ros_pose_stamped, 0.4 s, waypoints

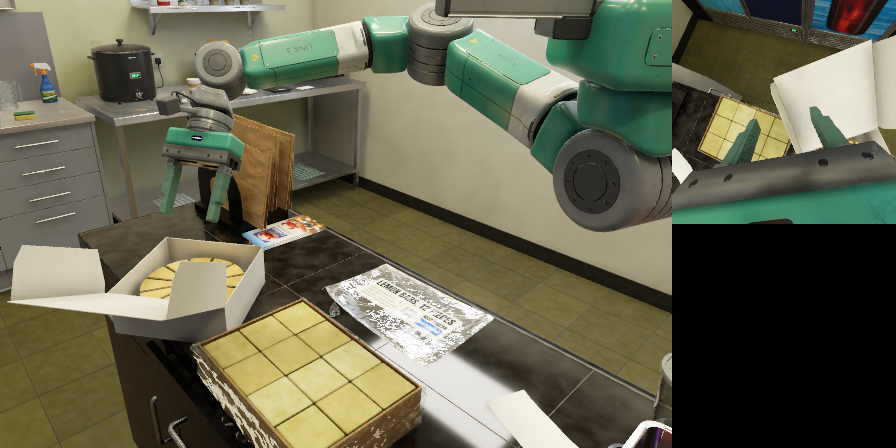R 558 -135 333, 16 54 -83, 96 -29 0, 70. Base. Camera 323 549 641, 2 -90 -43, -100 -3 1
pose: {position: {x: 0.5578, y: -0.1345, z: 0.3333}, orientation: {x: -0.767, y: -0.571, z: -0.236, w: 0.175}}
gripper: {position: 0.0699}
base: {forward: 0.0000, left: 0.0000, turn_left: 0.000}

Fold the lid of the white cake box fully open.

finished: true
